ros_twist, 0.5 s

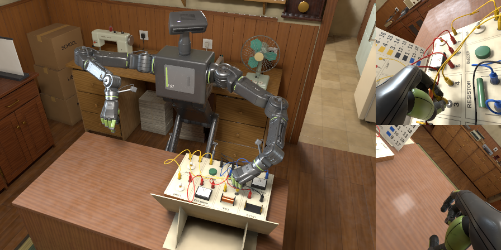R 433 -200 970, 0 0 -100, 96 29 0, 31, tips 16 15 108, 16 79 109, 6 44 74, -10 41 66, -21 39 60. L 498 411 860, -3 -7 -100, -48 88 -5, 0, tips 14 -37 124, 16 -58 126, 7 -45 63, -10 -43 56, -22 -42 51. Base. Camera 1437 487 1827, -77 -25 -58, -32 95 1

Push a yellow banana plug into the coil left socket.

right_twist: {linear: {x: 0.000, y: 0.000, z: 0.000}, angular: {x: 0.00, y: 0.00, z: 0.00}}
right_gripper: {position: 0.032}
right_thumb: {thumb_x: 0.000, thumb_y: 0.000, thumb_z: 0.000}
right_index: {index_x: 0.000, index_y: 0.000, index_z: 0.000}
right_middle: {middle_x: 0.000, middle_y: 0.000, middle_z: 0.000}
right_ring: {ring_x: 0.000, ring_y: 0.000, ring_z: 0.000}
right_little: {little_x: 0.000, little_y: 0.000, little_z: 0.000}
left_twist: {linear: {x: 0.003, y: -0.002, z: -0.017}, angular: {x: 0.00, y: 0.00, z: 0.00}}
left_gripper: {position: 0.000}
left_thumb: {thumb_x: 0.000, thumb_y: 0.000, thumb_z: 0.000}
left_index: {index_x: 0.000, index_y: 0.000, index_z: 0.000}
left_middle: {middle_x: 0.000, middle_y: 0.000, middle_z: 0.000}
left_ring: {ring_x: 0.000, ring_y: 0.000, ring_z: 0.000}
left_little: {little_x: 0.000, little_y: 0.000, little_z: 0.000}
cmd_vel: {linear: {x: 0.000, y: 0.000}, angular: {z: 0.000}}
